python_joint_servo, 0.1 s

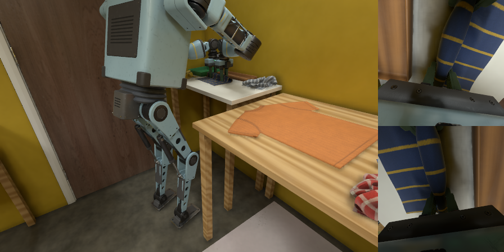R joints 71 15 -70 81 55 -92 -16, 488 -61 816, 0 1 -100, 96 -26 0, 22. L joints 57 -3 -34 68 20 -104 -72, 528 56 816, -1 0 -100, -96 27 1, 25. Torso joints 476. Base. Camera -597 -796 1127, 63 63 -44, 69 -73 -6
right.servo_j([1.240, 0.268, -1.226, 1.412, 0.956, -1.600, -0.278])
right.gripper.move(0.022)
left.servo_j([1.001, -0.053, -0.596, 1.190, 0.351, -1.813, -1.249])
left.gripper.move(0.025)
torso.move(0.476)
base.move(0.000, 0.000, 0.000)

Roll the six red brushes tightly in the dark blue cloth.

right.servo_j([1.242, 0.266, -1.226, 1.407, 0.957, -1.599, -0.283])
right.gripper.move(0.021)
left.gripper.move(0.022)
